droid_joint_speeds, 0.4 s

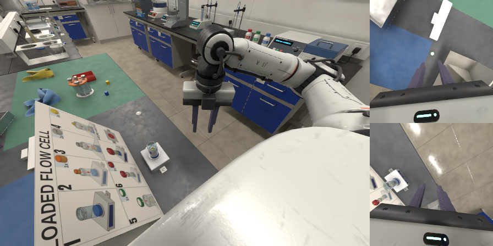R joints 68 65 -54 130 -86 108 -79, 339 -274 958, 0 0 -100, -63 -78 0, 41. L joints 102 33 -93 63 -82 98 -119, 582 264 1009, 0 0 -100, 52 -86 0, 41. Torso joints 340. Base. Camera 134 -47 1308, 54 -40 -74, -60 -80 0

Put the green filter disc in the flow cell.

[-0.04, 0.33, 0.10, -0.36, -0.01, -0.02, -0.66, 0.68, -0.24, 0.02, -0.05, 0.06, -0.10, -0.25, 0.02, 0.68, 0.000, 0.000, 0.000, 0.000]
